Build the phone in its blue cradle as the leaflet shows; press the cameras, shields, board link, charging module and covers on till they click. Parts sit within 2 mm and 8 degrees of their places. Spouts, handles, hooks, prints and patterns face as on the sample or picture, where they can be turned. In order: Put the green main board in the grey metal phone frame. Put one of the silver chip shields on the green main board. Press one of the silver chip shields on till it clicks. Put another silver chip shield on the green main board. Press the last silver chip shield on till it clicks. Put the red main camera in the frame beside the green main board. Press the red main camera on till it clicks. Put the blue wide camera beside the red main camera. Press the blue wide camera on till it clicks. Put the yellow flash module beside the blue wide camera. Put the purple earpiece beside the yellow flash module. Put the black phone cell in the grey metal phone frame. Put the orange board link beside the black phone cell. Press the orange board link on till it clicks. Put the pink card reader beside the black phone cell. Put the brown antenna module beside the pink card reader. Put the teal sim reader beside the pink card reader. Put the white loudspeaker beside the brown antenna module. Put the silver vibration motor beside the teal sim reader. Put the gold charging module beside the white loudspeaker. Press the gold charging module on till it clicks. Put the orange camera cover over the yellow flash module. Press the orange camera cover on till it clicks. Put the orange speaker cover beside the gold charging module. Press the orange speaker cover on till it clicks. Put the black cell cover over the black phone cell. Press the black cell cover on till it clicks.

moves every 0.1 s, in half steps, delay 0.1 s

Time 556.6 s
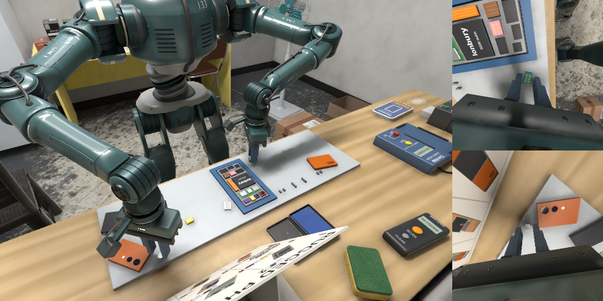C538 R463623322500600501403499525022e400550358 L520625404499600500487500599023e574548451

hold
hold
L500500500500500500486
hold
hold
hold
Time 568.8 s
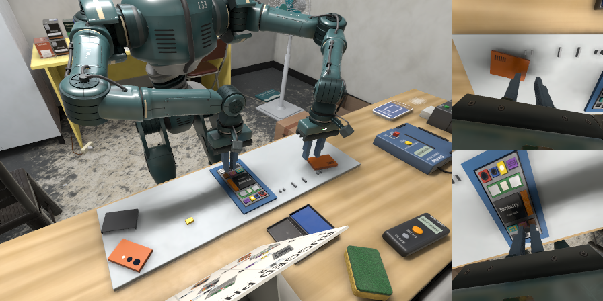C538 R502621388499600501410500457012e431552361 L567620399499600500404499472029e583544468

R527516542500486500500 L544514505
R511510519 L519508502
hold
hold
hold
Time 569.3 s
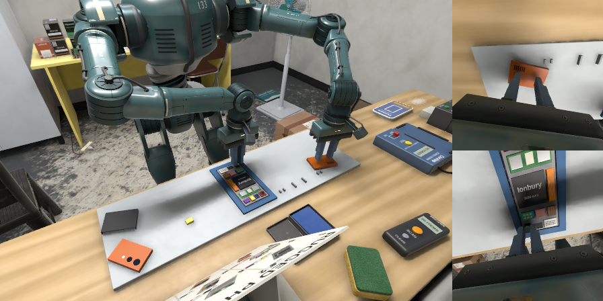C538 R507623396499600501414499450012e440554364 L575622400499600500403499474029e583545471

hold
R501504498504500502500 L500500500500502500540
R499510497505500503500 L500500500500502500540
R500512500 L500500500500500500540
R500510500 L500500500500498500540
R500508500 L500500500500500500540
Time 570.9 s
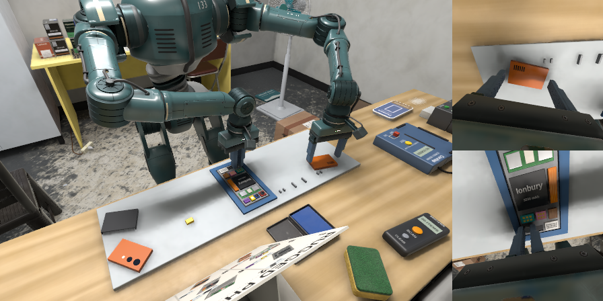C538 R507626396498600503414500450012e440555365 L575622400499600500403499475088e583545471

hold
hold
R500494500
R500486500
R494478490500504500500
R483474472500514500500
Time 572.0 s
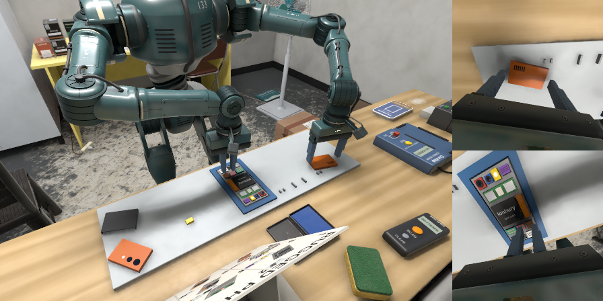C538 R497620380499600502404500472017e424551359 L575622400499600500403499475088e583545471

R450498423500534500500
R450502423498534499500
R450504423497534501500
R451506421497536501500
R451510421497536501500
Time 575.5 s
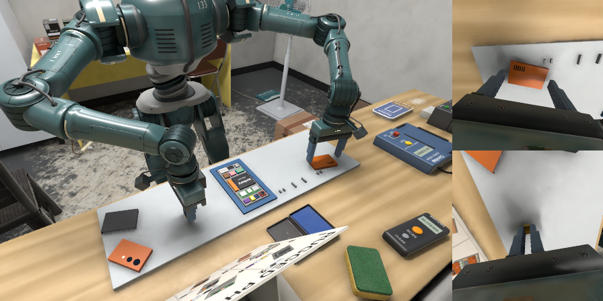C538 R477622348500600501449499586012e404553358 L575622400499600500403499475088e583545471

R543480576
R547488587
R550494590
R550498590500502500500
R550502590
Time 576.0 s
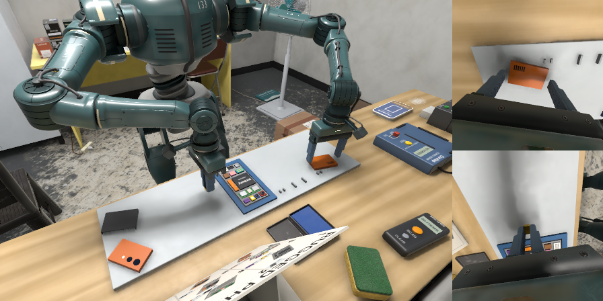C538 R488619368500600500449500586012e413552358 L575622400499600500403499475088e583545471

R550506590
R550508590
R544514579
R535520561
R521520539
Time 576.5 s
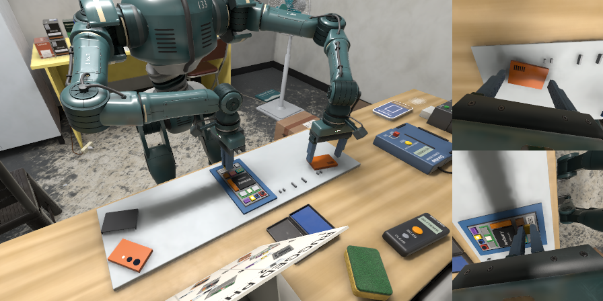C538 R500621390500600500449500586012e430557362 L575622400499600500403499475088e583545471

R509510518501502498500
hold
hold
hold
R498504499504498497500
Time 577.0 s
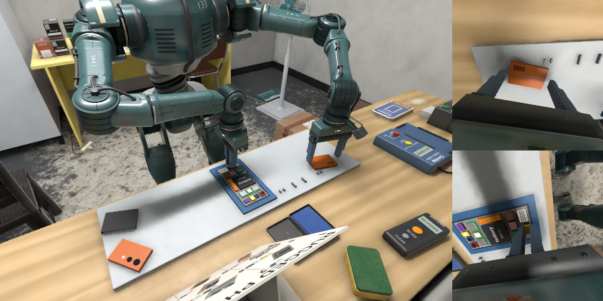C538 R502623394501600501450500587012e433559363 L575622400499600500403499475088e583545471

R499508497504498495500
R500510500
R500508500501500498500
R500508500
R500506500
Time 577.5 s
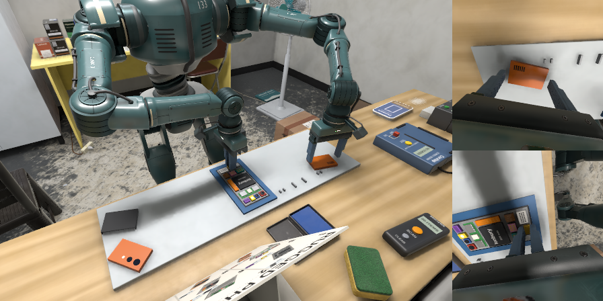C538 R502625394503600503449499586012e432560363 L575622400499600500403499475088e583545471

R500504500
hold
hold
R500502500500500500510
R500502500500500500505
hold
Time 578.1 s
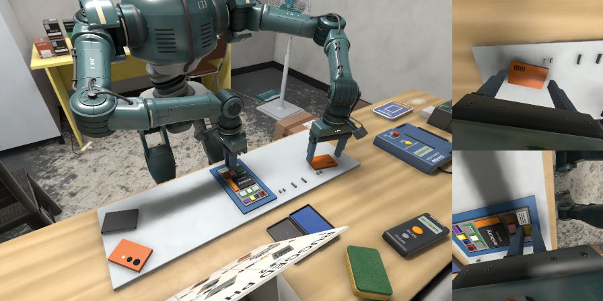C538 R502626394503600503449499586021e431560363 L575622400499600500403499475088e583545471

hold
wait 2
R500496500
R500490500
R500488500
hold
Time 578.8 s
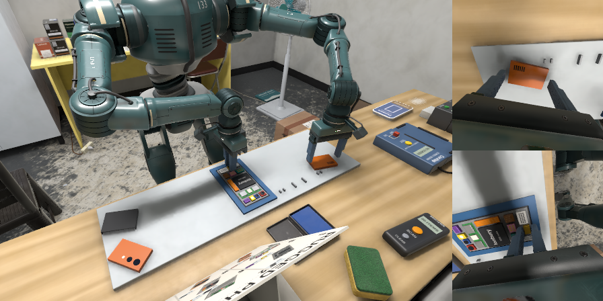C538 R502625394503600503449499586017e431560363 L575622400499600500403499475088e583545471

R500498500
hold
hold
R500500500500500500490
hold
hold
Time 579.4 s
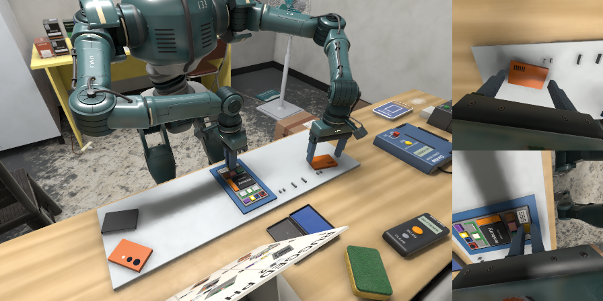C538 R502624394503600503449499586004e431560363 L575622400499600500403499475088e583545471

hold
R500502500499500502500
R500504500497502505500
R500510500495502506500
R500518500
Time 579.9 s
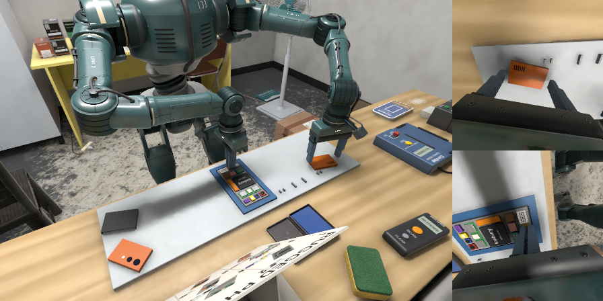C538 R502625394501600501450499587003e432560363 L575622400499600500403499475088e583545471

R498526499
R498534499
R498538499
hold
R498530499
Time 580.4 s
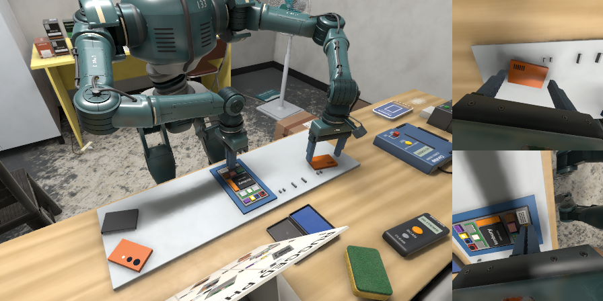C538 R502625394501600499450501587003e434560364 L574622401499600499403499475088e583545471

R498512499
R498504499
hold
hold
hold
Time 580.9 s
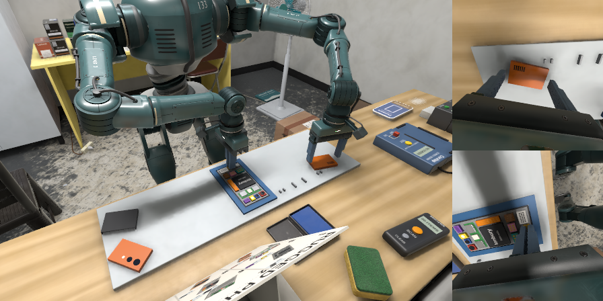C538 R502625394500600500450500587003e434560364 L575622400499600500403499475088e584545471

R498504499
R498500499500500500540
R498492499500500500540
R492484489500496500540
R477480469500490500540
R459482447502484501540
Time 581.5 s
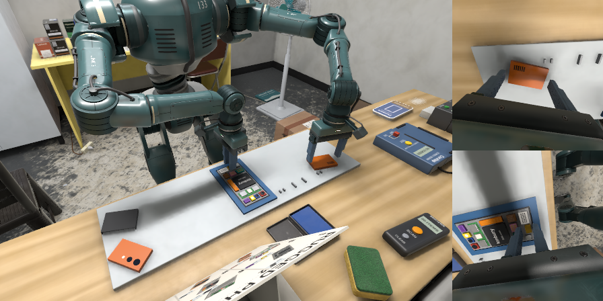C538 R500623391500600500447500585031e431558362 L575622400499600500403499475088e583545471

R442484430502480501540
R436488421500478500540
R432490419500476500539
R433494417500476500500
R433496417500476500500
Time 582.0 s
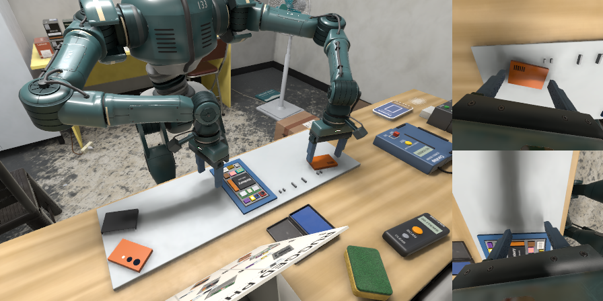C538 R485619373500600501433499574071e414553358 L575622400499600500403499475088e583545471

R435498418500476500500
R435498418500476500500
R433500417499478502500
R433502417499476502500e453482506
R435504418500476500500
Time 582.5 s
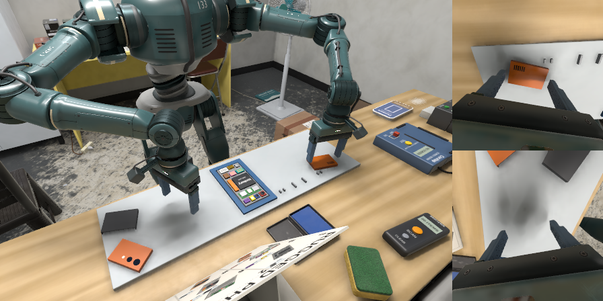C538 R468619351499600501419499558088e396549359 L575622400499600500403499475088e583545471

R435506418500476500500
R433508417500476500500
R433510417500476500500
R440512427498478499500
R453516444498484499500
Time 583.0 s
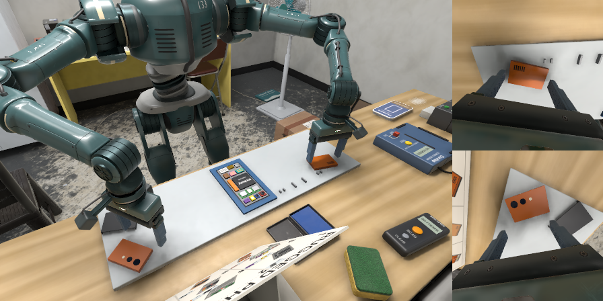C538 R451621329500600501408499540088e387547361 L575622400499600500403499475088e583545471

R473514465499490502500
R487508485
R499502497500498500500
hold
hold
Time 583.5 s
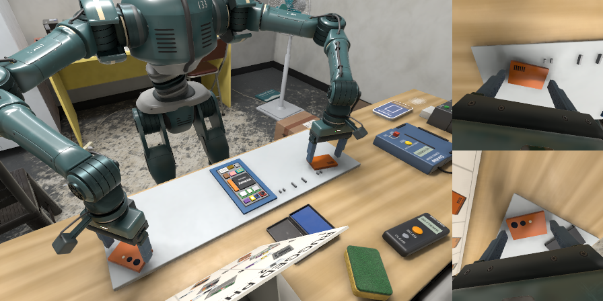C538 R446623323500600501406499533088e385548361 L575622400499600500403499475088e583545471

R500508500
R500514500
R500520500
R500518500
R500512500
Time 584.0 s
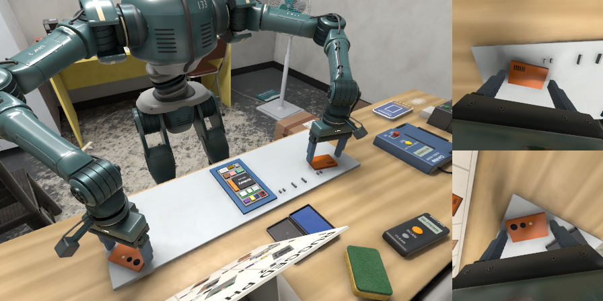C538 R446626323500600501406499533088e386549361 L575622400499600500403499475088e583545471

R500504500
hold
hold
R500500500500500500485
hold
hold
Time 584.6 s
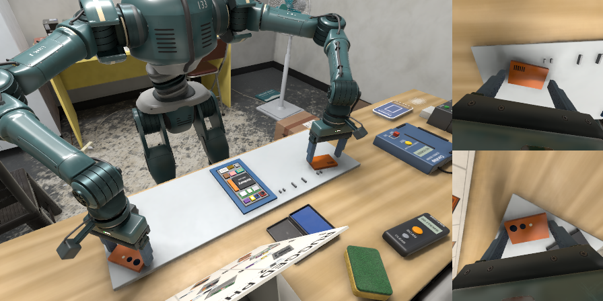C538 R446627323500600501406499533079e386549361 L575622400499600500403499475088e583545471

hold
R500492500
R500480500
R512472508500496500500
R534472521500488500500
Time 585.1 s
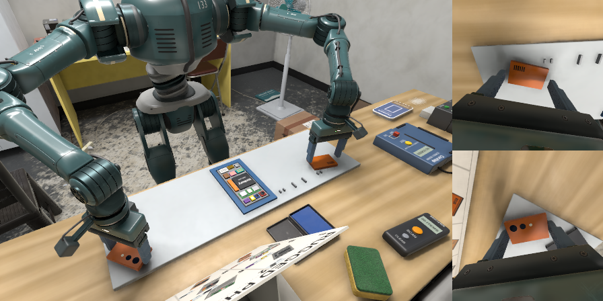C538 R447624323500600501405499533079e385548361 L575622400499600500403499475088e583545471

R562478536500478500500
R581482548500472500500
R591488555500468500500e559496484
R595492556500466500500
R597494557500466500500
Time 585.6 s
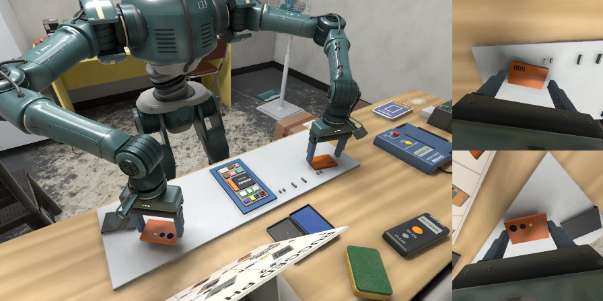C538 R464620334499600500401499511079e394547359 L575622400499600500403499475088e583545471

R595496556500468500500
R595498556501468498500
R595500556501466498500
R595502556500466500500
R595504556500468500500
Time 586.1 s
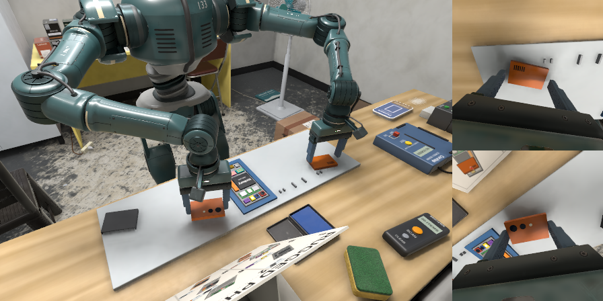C538 R492619351499600501403500477079e419549358 L575622400499600500403499475088e583545471

R593506556500468500500
R593508556500466500500
R584510551500470500500
R565514540501478498500
R540512523501486498500
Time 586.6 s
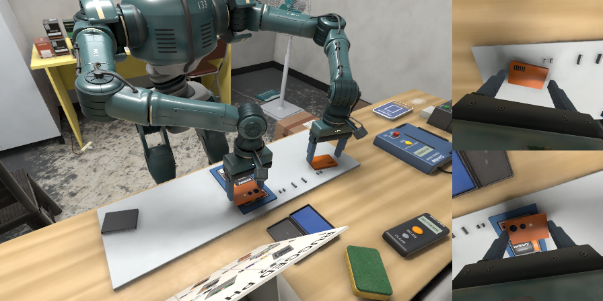C538 R513621364499600501411499454079e438551363 L575622400499600500403499475088e583545471

R518506509
hold
R500500500
hold
R498504499
R498508499
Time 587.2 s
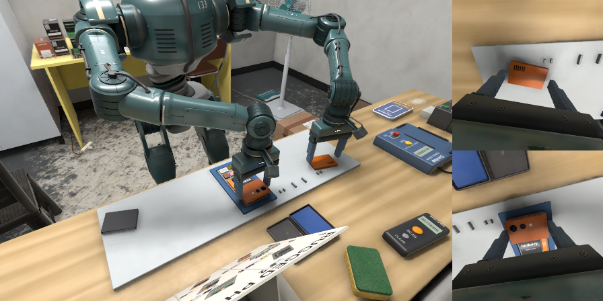C538 R516623366499600501413500450079e443552365 L575622400499600500403499475088e583545471

R498510499
R500510500
R500510500
R500508500
R500506500
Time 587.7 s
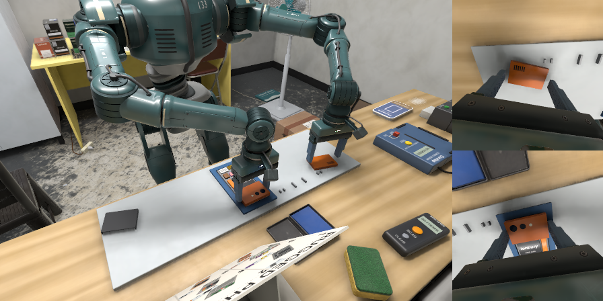C538 R516625366499600501413500450079e443553366 L575622400499600500403499475088e583545471

hold
R501502503
R501502503
hold
R500502500
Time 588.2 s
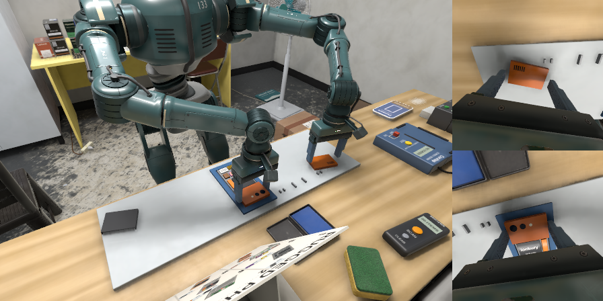C538 R516626366499600501413500450079e443554366 L575622400499600500403499475088e583545471

hold
R500502500500500500500
hold
R500502500500500500510
R500502500500500500504
hold
R500500500
R500496500
R500486500
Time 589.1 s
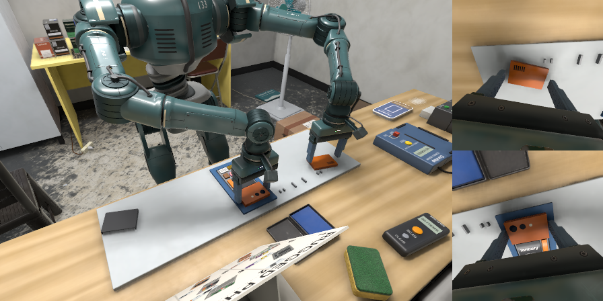C538 R516626366499600501413500450083e443554366 L575622400499600500403499475088e583545471

R500484500
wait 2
R500500500
hold
R500500500500500500475
hold
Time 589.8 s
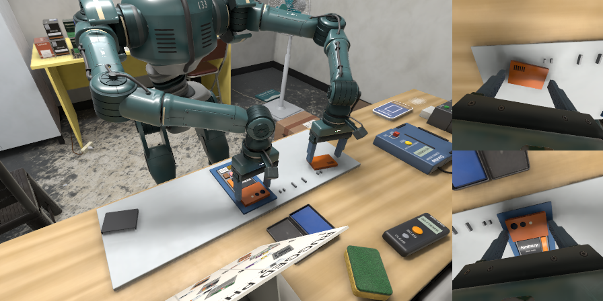C538 R516624366500600501413500450083e443553365 L575622400499600500403499475088e583545471

hold
hold
hold
hold
L500504500
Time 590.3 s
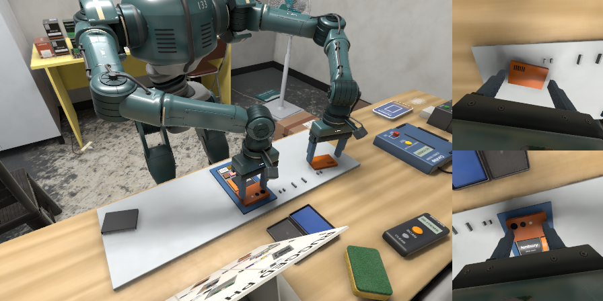C538 R516624366500600501413500450058e443553365 L575622400499600500403499475088e583545471

R501504498 L500512500
R501512498 L500518500
R500520500 L500518500
R498526499 L500514500
R498536499 L501510498
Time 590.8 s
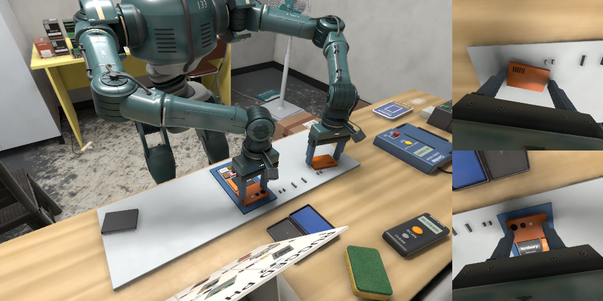C538 R516625366500600500413500450058e443553366 L574625400499600500403499475088e583546471

R498540499
hold
R497532501
R497514501
R497506501
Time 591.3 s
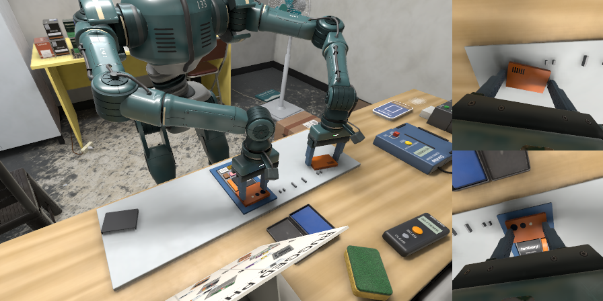C538 R517625366500600500414500450058e444553366 L574626400499600499403499475088e583547471

R497506501500500500500
hold
hold
L500500500
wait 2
R499508502
R498508504
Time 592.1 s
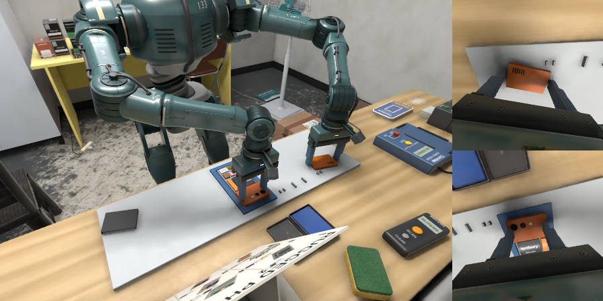C538 R516625366500600500414500450058e443553365 L575626400499600500403499475088e583547471

R499508506
hold
R498508504
R499508502
R498512499
R498518499
R498528499
R498540499
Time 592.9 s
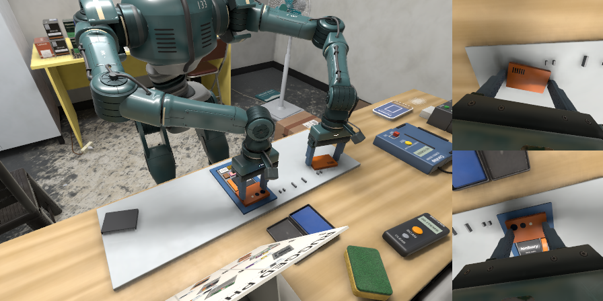C538 R516625366500600500414500450058e443553366 L574626400499600500403499475088e583547471

R498546499
R498548499
L502504496502500501500
hold
R497534501
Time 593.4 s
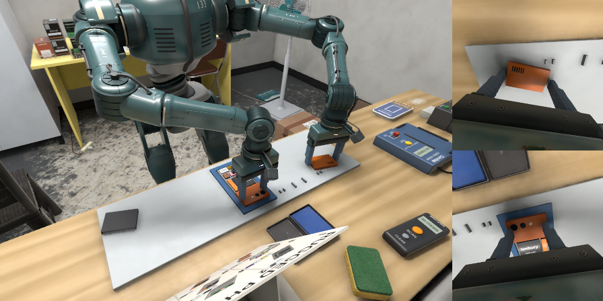C538 R517625366500600500414500450058e444553366 L574626401499600500403499475088e583547470

R497514501
R497504501
hold
R500504500
hold
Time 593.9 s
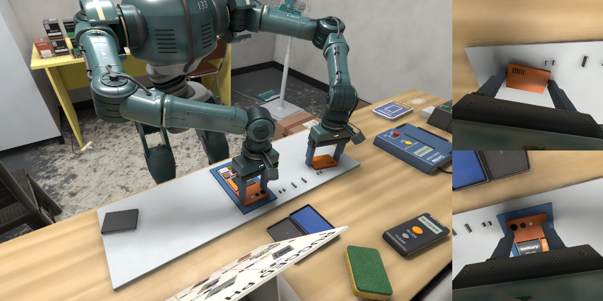C538 R516625366500600500414500450058e443553365 L574626400499600500403499475088e583547470

hold
R500496500500500500530 L501502498500500500485
R494490499
R472482493500504500500
R444480487500508500500
R416482480500510500500
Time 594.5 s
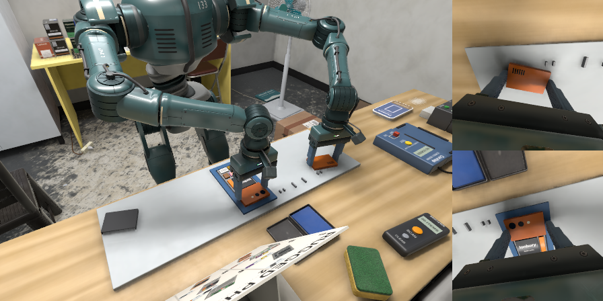C538 R513622365500600500413500451083e437551363 L575626400499600500403499475079e583547470

R398488476500512500500 L499498502
R389492473502514501500 L499482502
R387494472502514501500 L502466501500506500500
R389496473500514500500 L501472498500542500500
R388498475499512502500 L500488500500582500500
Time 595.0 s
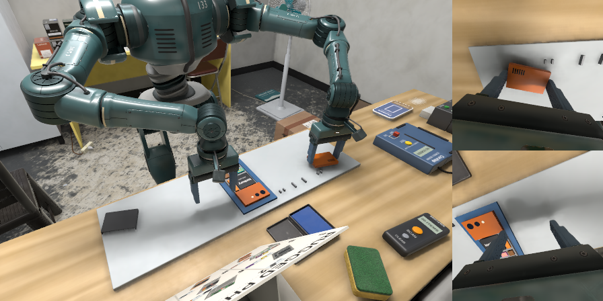C538 R488619359500600500408500461088e415549357 L575622400499600500403499476079e583545471

R388502475501512503500 L500500500500602500500e500494496
R389502473502514501500 L500502500500604500500
R389504473500514500500e399486525 L501500498500604500500
R389506473500514500500e408486531 L500500500500604500500
R389510473500514500500e409488538 L500500500500606500500
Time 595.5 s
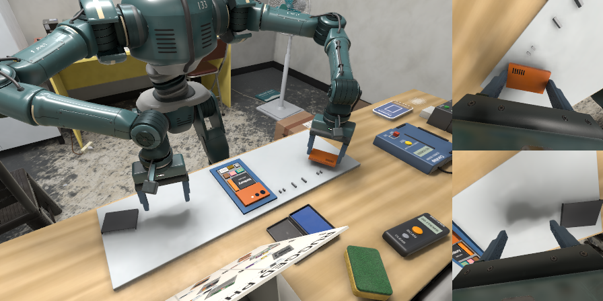C538 R459619352500600500404500472088e386546361 L575621400499600500418499557079e584544471

R392512475500512500500e418490541 L500500500500606500500
R410516479501510503500 L500500500500606500500
R436516485501508503500 L496498498498600499500
R467512491 L477494498500572500500
R490506497500502500500 L452490493500542500500
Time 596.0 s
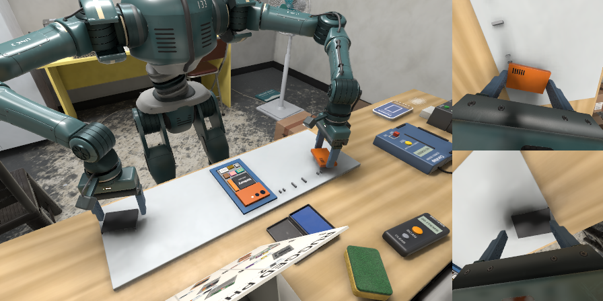C538 R433623345499600501402499483088e367544370 L574621400499600500505500600079e583544471

L427488490500532500500e493490477
R500500500 L411490486500534500500
L404492487500536500500
L402496486500536500500
L402498486500536500500
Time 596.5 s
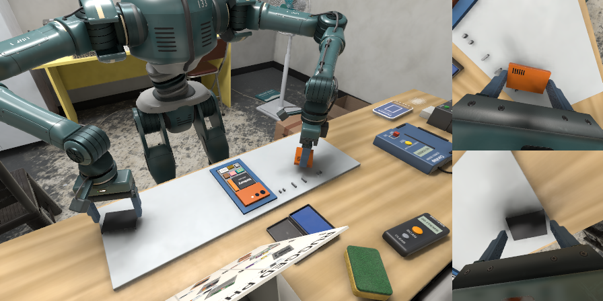C538 R433623345499600501401499483088e367543370 L553618397500600500537500593079e580543462

L402498486500536500500e476500449
L404500487499536502500e471496444
L405500486501536503500e467502444
L405502486502536501500
L402504486500536500500
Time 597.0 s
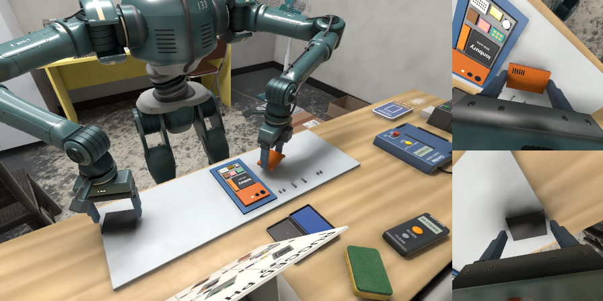C538 R433623345499600501401499483088e367544370 L527618393499600501565500576079e572544447

L402508486498536499500
L407508486499536502500
L426512489500528500500
L446512492500520500500
L470508497500512500500
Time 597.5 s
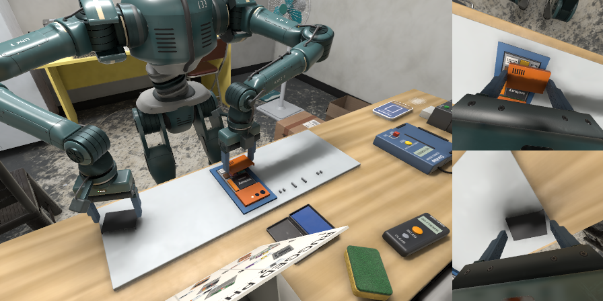C538 R433623345499600501401499483088e367544370 L506620390499600501584500555079e562547436

hold
hold
hold
L500506500
L500512500
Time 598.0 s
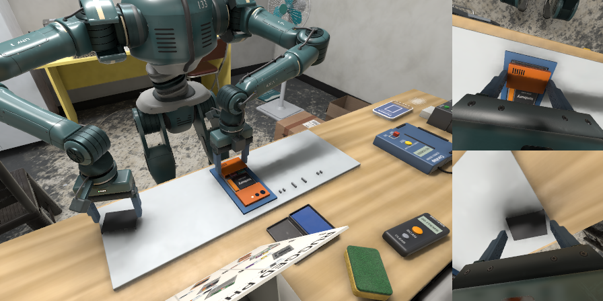C538 R433623345499600501401499483088e367544370 L502621389499600501587500550079e560547434

L500512500e497498496
L500510500
L500506500
L502506501
hold
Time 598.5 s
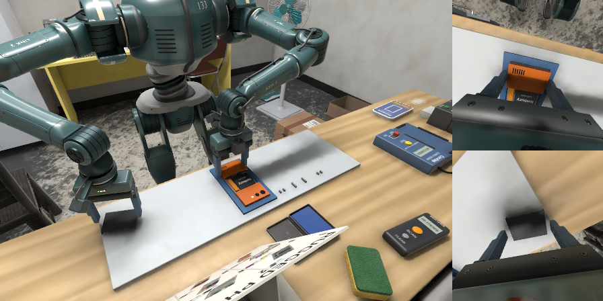C538 R433623345499600501401499483088e367544370 L502623389499600501586500550079e559548433

L500504500
L500504500
L500504500
hold
hold
L498498499496500498500
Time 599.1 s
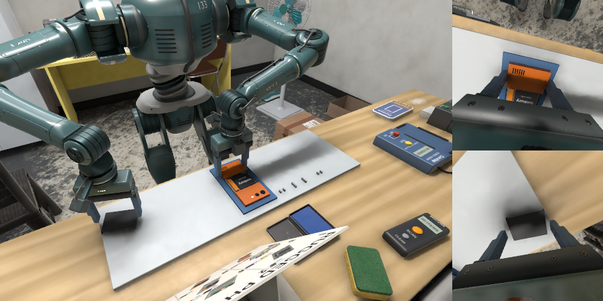C538 R433623345499600501401499483088e367544370 L502624389499600501586501550079e559548434

L499494502
L500494500496500498500
hold
L500500500
L500504500
